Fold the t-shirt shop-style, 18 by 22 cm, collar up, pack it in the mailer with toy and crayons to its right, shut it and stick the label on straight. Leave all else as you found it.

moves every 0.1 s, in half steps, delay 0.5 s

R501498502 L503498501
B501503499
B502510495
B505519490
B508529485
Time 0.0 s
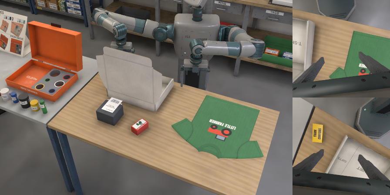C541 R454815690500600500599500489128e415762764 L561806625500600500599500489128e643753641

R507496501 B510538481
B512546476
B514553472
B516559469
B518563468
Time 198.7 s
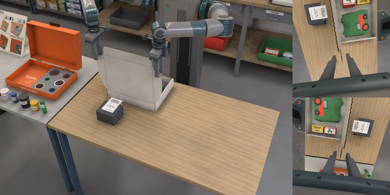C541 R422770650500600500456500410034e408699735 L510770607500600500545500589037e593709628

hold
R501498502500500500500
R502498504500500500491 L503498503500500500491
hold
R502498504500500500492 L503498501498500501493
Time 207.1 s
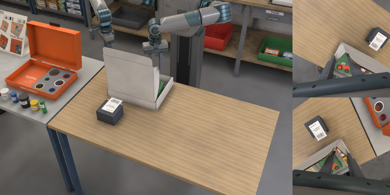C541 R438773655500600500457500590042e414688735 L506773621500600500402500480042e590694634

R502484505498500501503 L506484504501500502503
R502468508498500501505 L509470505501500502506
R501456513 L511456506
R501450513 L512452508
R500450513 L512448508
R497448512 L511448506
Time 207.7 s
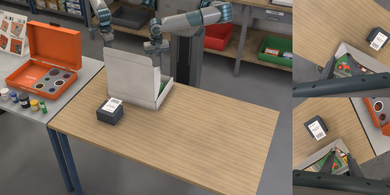C541 R438773656500600500457500590042e414688736 L507773621500600500402500480042e591694634

R497450512 L511450506
R495456513503502501500 L512456503500498500500
R488468512500514500500 L516468497500484500500
R478478510500526500500 L522480490499470498500
R467488509500536500500 L529488482500458500500
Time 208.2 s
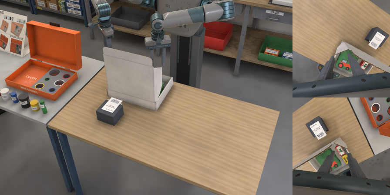C541 R438765658500600499457501590047e414685739 L509765622499600500402499480048e593691636

R458492508500542500500 L532492479500454500500
R455496507500542500500e486518504 L532494479500452500500
R460496505500544500500e487520500 L528496480500452500500
R470498501501544502500 L520498482500454500500
R475498498501546502500 L514498483500454500500
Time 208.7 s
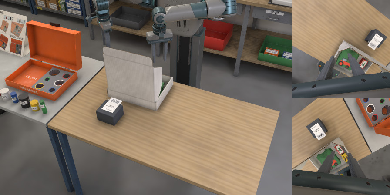C541 R435758660500600500462500593047e414682742 L512758622500600500404500473048e596687637

R482500495501546502500e497510488 L510502484500454500500e494490505
R486502493500546500500e492520486 L507504486500454500500
R488506492500546500500e493520485 L505504487500454500500
R488508492500546500503 L500506487500454500500
R490508492500546500500 L500508485499454498500
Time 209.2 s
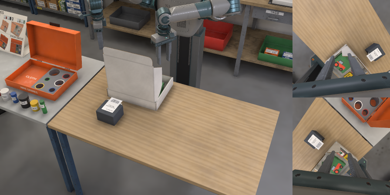C541 R427757660500600500491500600047e412684745 L517757618500600500417500444048e600686638

R494508492500544500500 L499508487500456500500
R496506495500532500500 L500506491500468500500
hold
L502500499
hold
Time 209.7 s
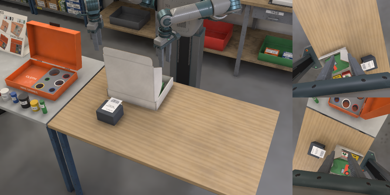C541 R424758659500600500520500598047e411686743 L518758615500600500437500422048e600684639

hold
hold
hold
R501518497498500501495 L501518502500500500497
R499536494498500501490 L498536501500498500492
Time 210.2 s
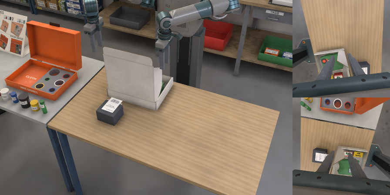C541 R422759658500600500543499590050e412686742 L517759612500600500457500410048e598683640

R498550492500498500500e488536479 L496550500
R497550493e484544479 L494552501
R499546494e483544481 L492548502
R504542498 L494542505
R510534498 L492534506
R514526498 L493526508
R517518494 L488516508
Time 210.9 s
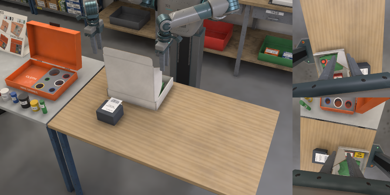C541 R422764657500600500543500590040e411688741 L517764612500600500458500409040e598685639

R519510494 L484508509
R524502491 L479504512
R528500489 L475500513
R530498489 L472500515
R532500488500500500497 L472500515498500501497
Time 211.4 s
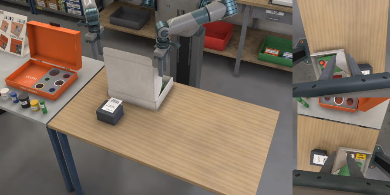C541 R422772655500600500542500591040e408694739 L515772612500600500458500409040e596689637

R531498486 L472500515
R531498486500500500497 L474500514500500500496
R529498487 L473500512
R528498485498500501496 L471500513501500502496
R534498482 L467500515
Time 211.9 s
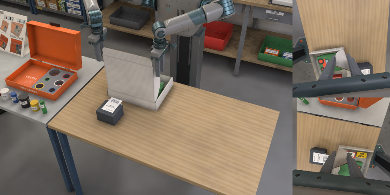C541 R427774653500600500542500591041e410694736 L511774614500600500458500409040e592689637

R537498481497496499496 L463500515501504502496
R540498477499494498500 L459500516
R542498476499492498496 L457500517501508502497
R546498475 L454500519
R548498476497488499496 L453500522500510504496
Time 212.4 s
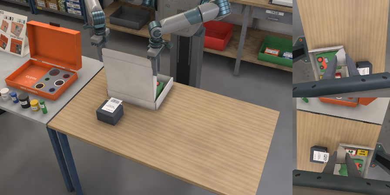C541 R430774651499600501543500590031e412694733 L507774615501600500459500409031e588689637

R550498475497488499500 L451500522
R551498477 L452500524
R501498502500500500500 L503500501500500500500
hold
hold
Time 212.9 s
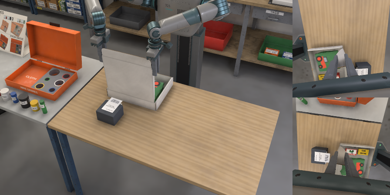C541 R430774650499600501547499588024e413694732 L506774615501600500462501407024e586690637

hold
hold
hold
hold
hold
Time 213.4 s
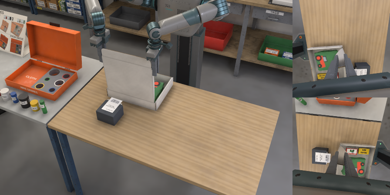C541 R430774649500600501549499587021e413694731 L506774614501600501465501406020e585690637

R501500502500494500500 L503500501500506500500
R497500503500490500500 L506500499499510503500
R495498504497486499500 L508500498499514503500
R495498502497486499517 L507500497499512503517
R494498496 L504500494
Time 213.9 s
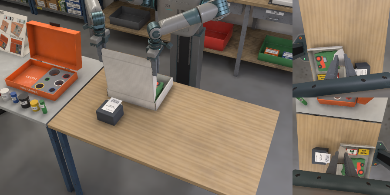C541 R430774650499600501548499588021e413694732 L506774614502600500464501407020e586689637

R495498489500494500518 L498498490500506500523
R495498485 L494498487500502500500
R498498486 L493496485
R500498491
L498498496
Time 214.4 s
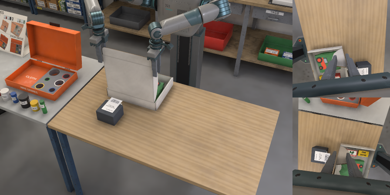C541 R429774650499600500542500591036e412695733 L507774613500600500458500409031e588690637

R504498498 L498498501
R506500499500502500497 L497498503500500500497
R510500498 L492498506
R516500497 L489498509
R523500496 L483498512
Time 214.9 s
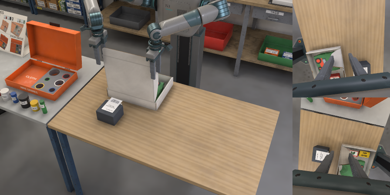C541 R427774647500600500540500592054e412695731 L506774611500600500456500410054e586691636

R524500495 L481498515
R521500497 L484498514
hold
hold
hold
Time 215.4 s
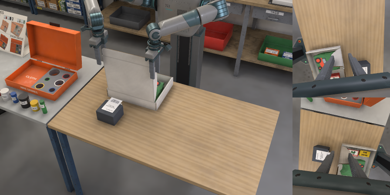C541 R429774646500600500540500592051e413695730 L504774611500600500456500410051e585691636

L497498503
hold
R510498502499500498493 L497498508501498502493
R515498504499502498500 L493498514
R520498504499504498492 L491498519502496504486
